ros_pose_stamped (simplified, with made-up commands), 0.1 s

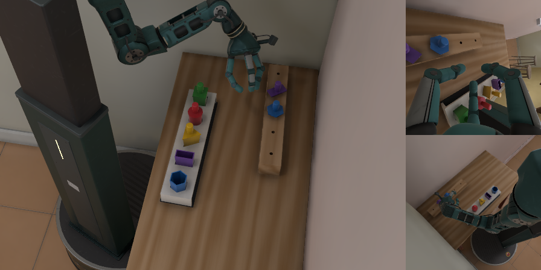R 281 -336 950, -51 -56 -65, -86 34 38, 37, tips 0 -26 153, 23 13 152, -23 13 153. Base. Camera -651 -833 2247, 46 32 -83, 58 -81 0
pose: {position: {x: 0.2807, y: -0.3361, z: 0.9496}, orientation: {x: 0.571, y: -0.707, z: 0.064, w: 0.412}}
gripper: {position: 0.0366}
thumb: {thumb_x: 0.0000, thumb_y: -0.0264, thumb_z: 0.1525}
index: {index_x: 0.0230, index_y: 0.0133, index_z: 0.1525}
middle: {middle_x: -0.0232, middle_y: 0.0134, middle_z: 0.1525}
base: {forward: 0.0000, left: 0.0000, turn_left: 0.000}

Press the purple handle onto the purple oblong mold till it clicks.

pose: {position: {x: 0.3316, y: -0.3553, z: 0.9425}, orientation: {x: 0.613, y: -0.671, z: 0.089, w: 0.407}}
gripper: {position: 0.0369}
index: {index_x: 0.0231, index_y: 0.0128, index_z: 0.1520}
middle: {middle_x: -0.0231, middle_y: 0.0138, middle_z: 0.1526}
